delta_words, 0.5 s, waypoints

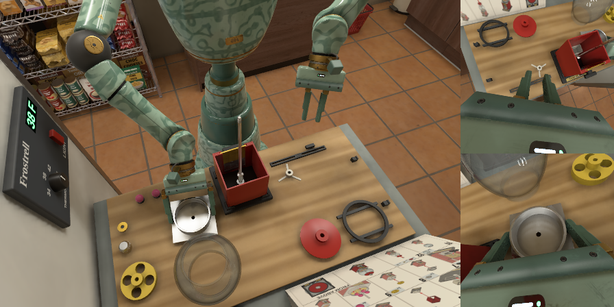R -136 750 290, 13 69 -71, -98 0 -18, 109. L 191 571 485, -12 82 -56, -98 0 22, 24. Base. Camera 792, -3 84 55, 100 4 0

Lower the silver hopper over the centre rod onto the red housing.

R left 1 close 42 L right 0 B500500500
